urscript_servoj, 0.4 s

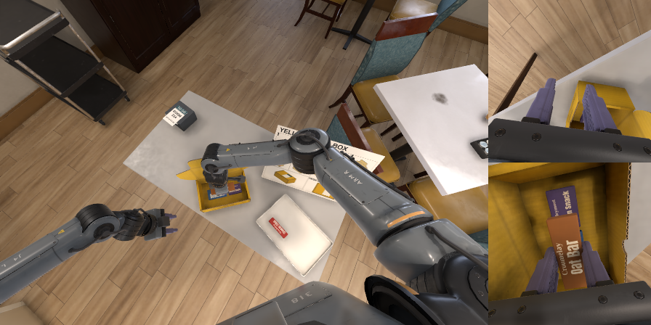R joints 62 5 -100 69 -68 -21 70, 427 3 884, -1 0 -100, -99 13 1, 35. L joints 75 58 -113 114 -48 -11 41, 343 230 953, -3 -26 -97, 99 -13 0, 40. Torso joints 676. Base. Head -20 69. Camera 213 -20 1703, 34 -13 -93, -35 -94 0
servoj([1.0884, 0.0908, -1.7482, 1.2043, -1.1892, -0.3632, 1.2160]) # right
rq_move(159) # right
servoj([1.3030, 1.0140, -1.9793, 1.9954, -0.8418, -0.1862, 0.7237]) # left
rq_move(146) # left
set_torso([0.676])
set_base([0.000, 0.000, 0.0000])
set_head([-0.3562, 1.2006])

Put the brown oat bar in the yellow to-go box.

servoj([1.0197, 0.0393, -1.7918, 1.0479, -1.0814, -0.3577, 1.1111]) # right
rq_move(172) # right
set_base([0.000, 0.000, 0.0002])
